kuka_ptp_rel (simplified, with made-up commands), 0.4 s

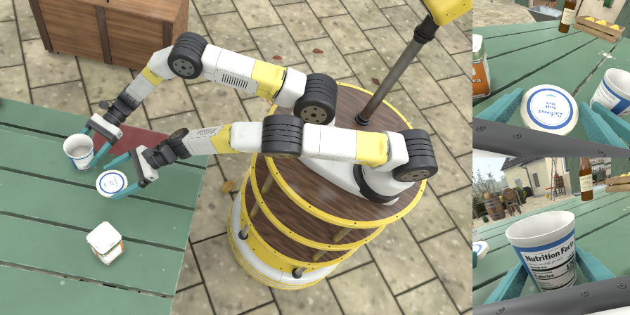R joints 71 72 -4 71 99 69 29, 518 -721 41, 96 0 -27, 0 -100 0, 79. L joints -54 83 18 66 50 -41 128, 543 -562 80, 71 -51 -48, -58 -81 0, 97. Camera 912 -70 1244, -50 -17 -85, -54 83 16

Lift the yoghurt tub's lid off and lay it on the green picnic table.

R: PTP_REL {A1 0.00, A2 -0.03, A3 0.00, A4 0.06, A5 0.01, A6 0.00, A7 -0.04}
R: GRIP(73.0)
L: PTP_REL {A1 -0.04, A2 6.68, A3 -0.18, A4 -5.37, A5 -3.34, A6 0.11, A7 2.25}
L: GRIP(90.8)
